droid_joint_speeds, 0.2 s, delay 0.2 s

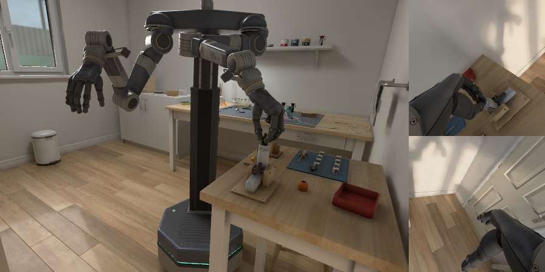R joints 57 36 -37 110 32 -98 -2, 473 -339 212, 0 0 -100, 100 0 0, 96, tips 15 -12 123, 21 106 124, 4 106 125, -13 107 122, -28 104 102. L joints -58 86 104 91 -98 -41 21, 540 199 151, -1 0 -100, -67 -74 1, 9, tips 16 -35 124, 24 -58 125, 5 -59 124, -10 -43 56, -22 -42 51. Torso joints 628. Base. Camera 1178 45 335, -96 -3 -28, -4 100 3

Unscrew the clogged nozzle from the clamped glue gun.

[0.00, 0.00, 0.00, 0.00, 0.00, 0.00, 0.00, 0.00, 0.000, 0.000, 0.000, 0.000, 0.000, 0.000, 0.000, 0.000, 0.000, 0.000, 0.000, 0.000, 0.000, 0.000, 0.000, 0.00, 0.27, 0.32, 0.38, 0.75, 0.63, -1.65, 0.89, -0.005, 0.051, 0.016, 0.006, -0.030, 0.008, 0.000, -0.030, 0.008, 0.000, 0.000, 0.000, 0.000, 0.000, 0.000, 0.000, 0.000, 0.000, 0.00]
